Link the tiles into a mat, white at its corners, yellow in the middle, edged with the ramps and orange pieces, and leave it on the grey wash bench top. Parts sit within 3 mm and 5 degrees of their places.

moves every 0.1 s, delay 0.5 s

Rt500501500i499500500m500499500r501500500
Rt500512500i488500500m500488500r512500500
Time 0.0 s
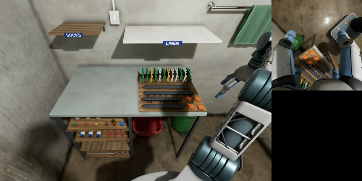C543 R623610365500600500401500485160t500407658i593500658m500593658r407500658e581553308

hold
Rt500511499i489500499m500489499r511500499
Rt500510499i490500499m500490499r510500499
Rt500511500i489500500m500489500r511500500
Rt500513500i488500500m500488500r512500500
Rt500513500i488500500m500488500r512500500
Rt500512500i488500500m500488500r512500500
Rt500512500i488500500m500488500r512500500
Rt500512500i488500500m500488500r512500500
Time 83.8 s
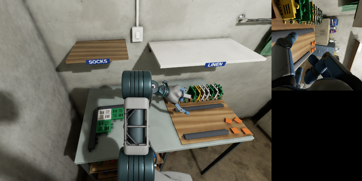C543 R578632384593536510533434432051t500413658i477500596m500484625r413500658e500569336

R498501529
R499501520
R500500510
R500500504
hold
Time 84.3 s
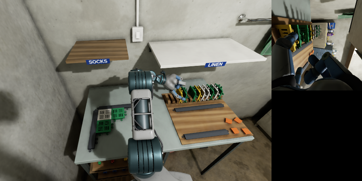C543 R577632413593534510531434432051t500413658i477500596m500484625r413500658e502584354

hold
R502505500
R504511501
R506516502
R507518502
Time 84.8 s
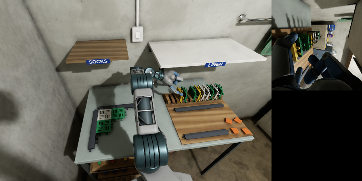C543 R577633419593534510532434432051t500413658i477500596m500484625r413500658e503588358

R507516501
R505512500
hold
R501502500
hold
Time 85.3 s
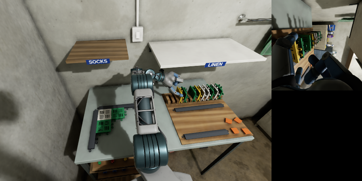C543 R578637420593534510532434432051t500413658i477500596m500484625r413500658e504591360

hold
Rt500508500r508500501
Rr515500504
Rt500508500r515500504
Rt500508499r514500502
hold
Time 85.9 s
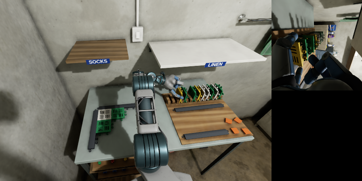C543 R580642420593534510532434432051t500413658i477500596m500484625r413500658e505593360

Rt500507499r508500500
Rt500510500r511500501
Rt500512500r514500501
Rt500513501
Rt500514502
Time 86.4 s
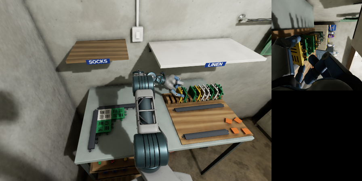C543 R580642420593534510532434432041t500424657i477500596m500484625r428500661e505593360

Rt500514503
hold
hold
R500492500
R500484500
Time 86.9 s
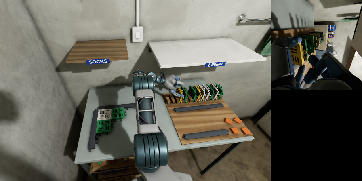C543 R580642420593534510532434432037t500428657i477500596m500484625r427500660e505593360

R500478498
R501478495
R502485487
R503492477
R504496465
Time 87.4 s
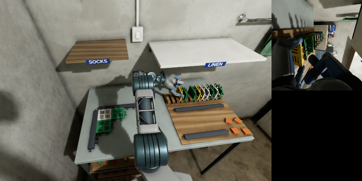C543 R580639420593534511532434432035t500430659i477500596m500484625r425500660e505591360

R506497455
R507498449499500500500
R505499448
R500500453499501503500
R493501461499501506500
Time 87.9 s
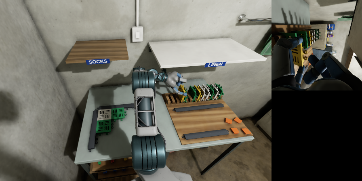C543 R582632411593534511532434432035t500430659i477500596m500484625r425500660e504581352

R483504473499501509500
R475506481498501512500
R466508487497501516500
R461509488497501518500
R457511488497500520500
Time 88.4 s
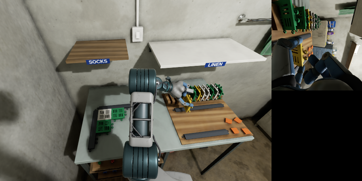C543 R582632386592537511534434433035t500430659i477500596m500484625r425500660e503567335

R456512488497500521500
R457512488497501521500
R457512489497501521500
R456513489497501521500
R456514489497501521500
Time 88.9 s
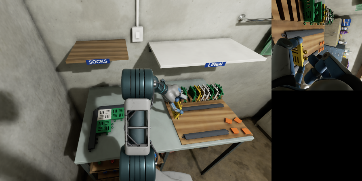C543 R564637378579561509551444435035t500430659i477500596m500484625r425500660e498559322

R457514489497500521500
R457514489497500521500e500497483
R457515488498500521500
R457516489498500521500
R457516489497500521500
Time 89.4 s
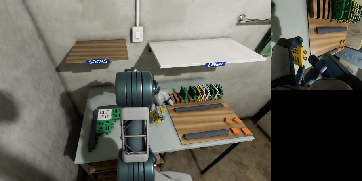C543 R541644372552585504567462437035t500430659i477500596m500484625r425500660e496555311

R457517490497501521500
R456519491497501521500
R456522494498500520500
R462524499498500515500
R469523504499500511500
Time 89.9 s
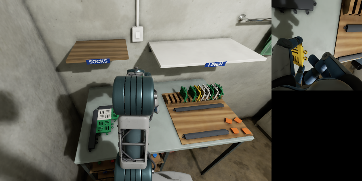C543 R517653366519598500577485438035t500430659i477500596m500484625r425500660e496553304

R479519507
R488513507500500503500
R494507504
hold
hold
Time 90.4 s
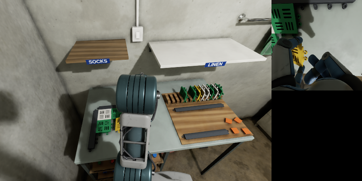C543 R496664363492600496578504438035t500430659i477500596m500484625r425500660e498555309

hold
R500501501500500503500
R500504501500499505500
R501507502500498506500
R501508503500497507500
R500508503500497508500
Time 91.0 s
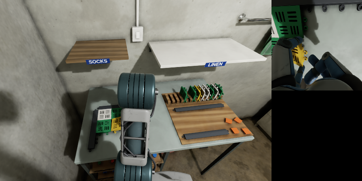C543 R493667365489599496578506438035t500430659i477500596m500484625r425500660e498556312

R500507502501497507500
R500507501500498505500
R500507501500499503500
R500505502
R499501502500500499500
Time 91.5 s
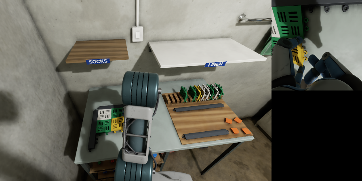C543 R492670366480598496579513440035t500430659i477500596m500484625r425500660e503558317

R498499502500500498500
R498499502501500497500
R499499501501500497500
R499498500
R499499500500500499500
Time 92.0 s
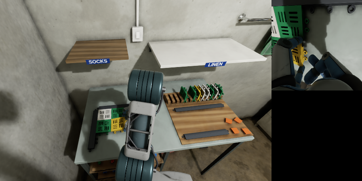C543 R492673367474597495580518442035t500430659i477500596m500484625r425500660e504559320

hold
hold
Rt500491501r497500501
Rt500492501r498500501
Rt500492501r499500501
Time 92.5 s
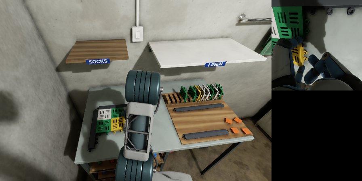C543 R492673367478598496580516443034t500430659i477500596m500484625r425500660e503559319

Rt500491500r498500501
Rt500492499r492500499
Rt500494498r491500497
Rt500497498
hold
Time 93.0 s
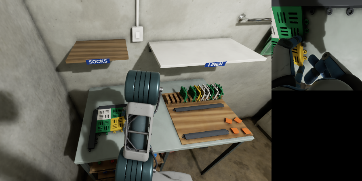C543 R491673367479598496580515443042t500423660i477500596m500484625r423500661e502559319

hold
Rr499500499
hold
Rt500499500
hold
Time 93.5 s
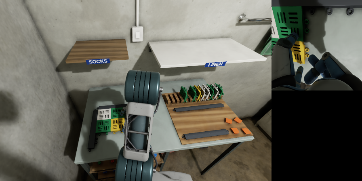C543 R491673367479598496580515443051t500414658i477500596m500484625r414500659e502559319

R500496499500501498500
R501488498500502497500
R501478496500503495500
R502468495499504493500
R501462495499503494500
R501462497500502496500
R501468499
R500476500
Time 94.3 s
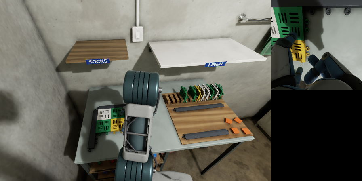C543 R492666366484599497579511440052t500412658i477500596m500484625r413500658e501557314

R500486501499500500500
hold
hold
hold
R502500501
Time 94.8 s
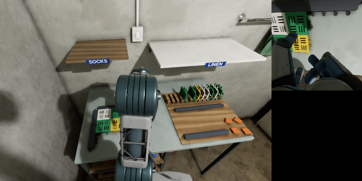C543 R492651365489599497578507438052t500412658i477500596m500484625r413500658e498552304

R508502508502502498500
R520506520506504495500
R536510533511505491500e500507510
R555512542514506486500e502508514
R575510546516507480500e504511518
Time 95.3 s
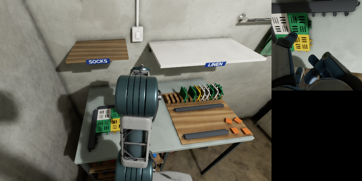C543 R493650365489599497578507438052t500412658i477500596m500484625r413500658e498552304

R595504544517507473500e506513520
R610496534515507466500e507514520
R619484520510506460500e509516523
R619473505504504456500e509519521
R610462491499504455500e510519521
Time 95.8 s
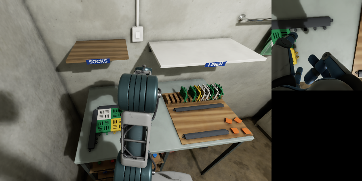C543 R516654383508599515573505432052t500412658i477500596m500484625r413500658e500556311

R592455480494504456500e508518517
R573454475490504460500e508518517
R553458475489504467500e507518514
R535465480490503475500
R520477487493502483500
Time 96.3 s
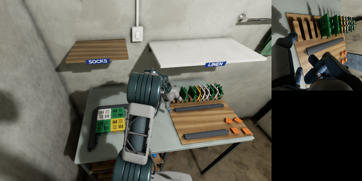C543 R575644391568569524558469425052t500413658i477500596m500484625r413500658e505564322

R509489493496501491500
hold
hold
hold
R499504507
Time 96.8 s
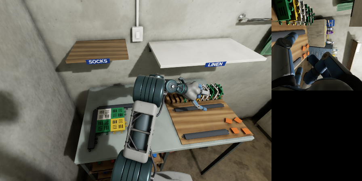C543 R601624380595530512530434431052t500413658i477500596m500484625r413500658e509570327

R498507515
R498511525500501500500
R498513532
R499514542
R499514549
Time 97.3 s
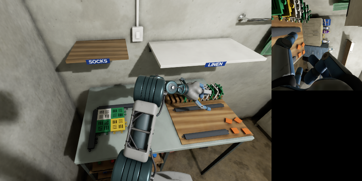C543 R601624381595528511527432432052t500413658i477500596m500484625r413500658e509571329

R501511553
R502508552
R502504545
R502503537
R501501527
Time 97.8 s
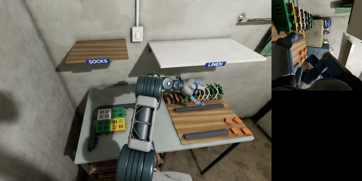C543 R601630399596528510527432432052t500413658i477500596m500484625r413500658e511582344

R501501519
R500500509
R500500503
hold
hold
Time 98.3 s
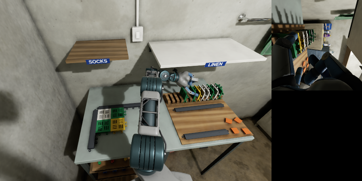C543 R602633420596528509527432432052t500413658i477500596m500484625r413500658e515595360

R503509501
R506517501
R508521500
R507518500500499499500
R504511500
hold
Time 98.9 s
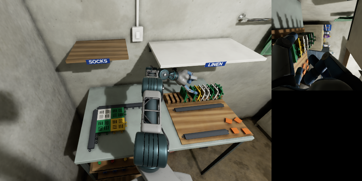C543 R602633423596528510527432432052t500413658i477500596m500484625r413500658e516597362

hold
hold
Rt500509500r509500502
Rr515500503
Rt500509500r515500503
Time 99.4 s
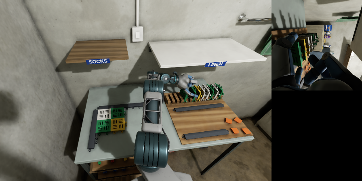C543 R605641423596527511527432432052t500413658i477500596m500484625r413500658e518601363

Rt500508499r514500502
Rt500506500r511500501
Rt500507499r513500501
Rt500510500r515500501
Rt500512500r515500501
Rt500514501
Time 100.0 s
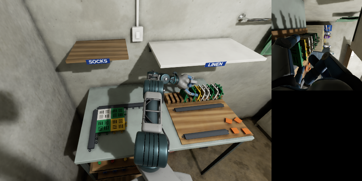C543 R605641423596527511527432432042t500422658i477500596m500484625r426500660e518601363

Rt500516501
Rt500517502
hold
hold
R500492499500500501500
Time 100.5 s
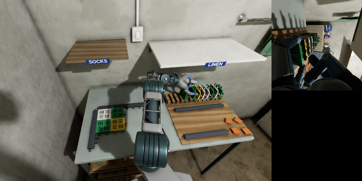C543 R605641423596527511527432432039t500426656i477500596m500484625r429500660e518601363

R500484499
R500478497
R500479494e497488493
R500486485501501500500e494487485
R500493475503501500500
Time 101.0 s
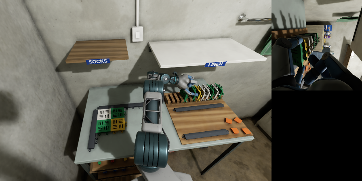C543 R605641423596527511527432432034t500430658i477500596m500484625r425500660e518600363

R500498462504500500500
R500500452505500500500
R499501445505500499500
R499501442505500499500
R500502441505500500500
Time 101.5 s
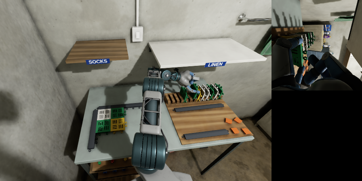C543 R605633419596528511527433431034t500431658i477500596m500484625r424500660e516593357

R500501443505501500500
R497502451504501502500
R493502462503500505500
R484503474501498510500
R475504486498496516500
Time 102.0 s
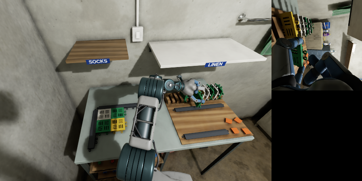C543 R604632393596525514527439425034t500431658i477500596m500484625r424500660e512580336

R463506497496495523500
R455507504494494528500
R449508507492493532500
R447509506491493535500
R448508503489494536500
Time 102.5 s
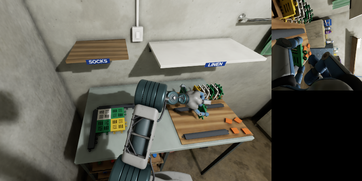C543 R599634373592534518535447423034t500431658i477500596m500484625r424500660e508568319

R450508499487494535500
R452508496485495534500
R455508491483496534500e515503515
R459507486481497533500e519507520
R463507482479498530500e521510523
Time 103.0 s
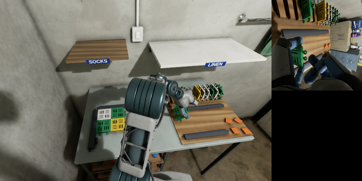C543 R574640374561577520566465434034t500431658i476500596m500484625r424500660e504557306

R466508480481499526500e523508520
R467510480484500522500
R463516481493502515500
R457522486504505508500
R455526494514507500500
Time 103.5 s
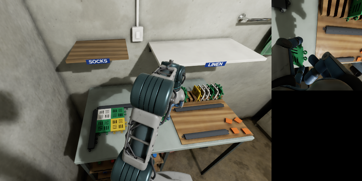C543 R549644368507600496584492446034t500431658i476500596m500484625r424500660e511558312

R460526504519508494500
R468524517517507492500
R475521529512505492500
R482518543504503494500
R487514551498501496500
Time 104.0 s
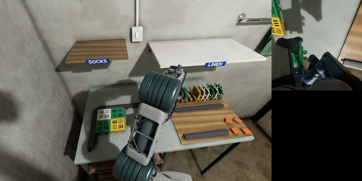C543 R528652359481597485582507443034t500431658i477500596m500484625r424500660e511557309

R491510550495500498500
R494508542494500499500e502523542
R497505530496500500500e502521529
R498503520498500500500e502513520
R499501510
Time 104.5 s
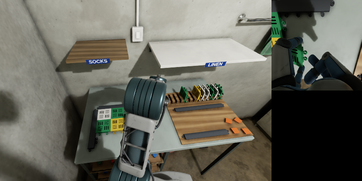C543 R514663373493600505578509438034t500431658i477500596m500484625r424500660e504560314

R500500504500500500500
hold
hold
hold
R500501500500499501500
